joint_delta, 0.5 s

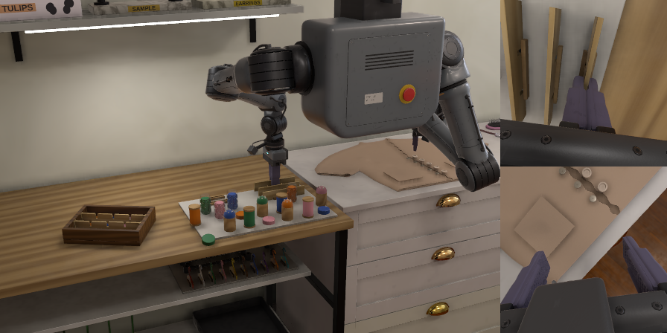R joints -24 12 14 135 61 -91 -26, 307 -471 149, 36 -31 -88, -64 -77 0, 94. L joints 76 6 -106 66 -68 -6 59, 506 28 38, 0 0 -100, 100 -3 0, 4. Torso joints 484. Camera -1267 833 812, 87 -35 -35, -38 -92 -2

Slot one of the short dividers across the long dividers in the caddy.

R500500500501501500500500 L586605508662460525574496
